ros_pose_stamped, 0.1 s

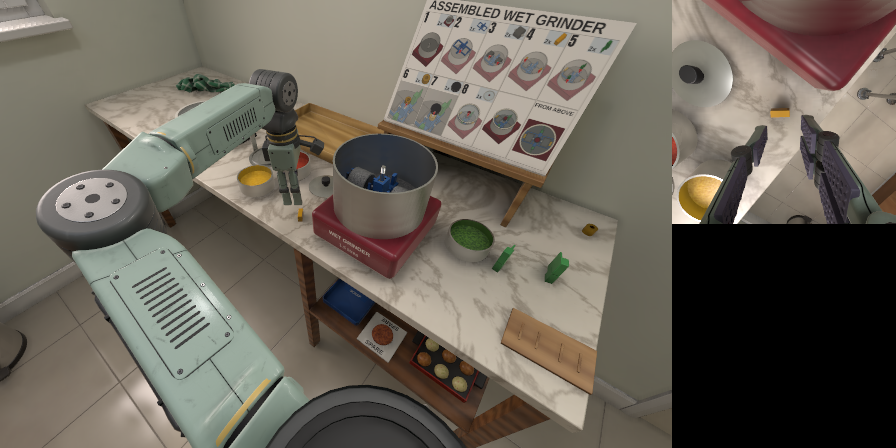R 749 255 876, 0 -5 -100, -98 -20 1, 39. Base. Camera 234 19 1348, 67 17 -73, 24 -97 0
pose: {position: {x: 0.7487, y: 0.2549, z: 0.8763}, orientation: {x: 0.774, y: -0.633, z: 0.017, w: 0.017}}
gripper: {position: 0.0389}
base: {forward: 0.0000, left: 0.0000, turn_left: 0.000}

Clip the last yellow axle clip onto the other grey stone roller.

pose: {position: {x: 0.7528, y: 0.2590, z: 0.8493}, orientation: {x: 0.777, y: -0.629, z: 0.014, w: 0.016}}
base: {forward: 0.0000, left: -0.0002, turn_left: 0.000}
